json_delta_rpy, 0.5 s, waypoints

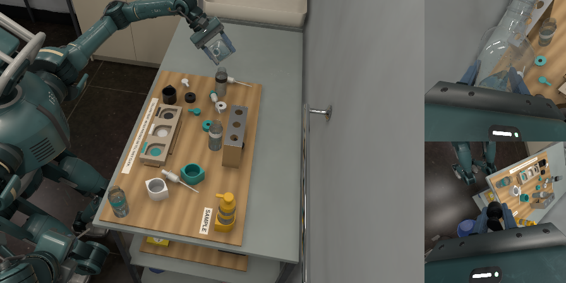R 370 -350 325, -15 59 -79, 23 80 56, 29. L 570 412 273, 70 -23 -68, -71 -38 -60, 61. Base. Camera 684 -565 1004, -9 63 -78, 98 18 3

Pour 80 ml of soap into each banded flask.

{"right": {"position": {"x": -0.1, "y": -0.1, "z": 0.0}, "grip": 0.00}, "left": {"position": {"x": -0.2, "y": -0.5, "z": 0.1}, "rotation": {"roll": 0.1, "pitch": 0.0, "yaw": 0.0}, "grip": 0.47}, "base": {"forward": 0.0, "left": 2.5, "turn_left": 0.0}}
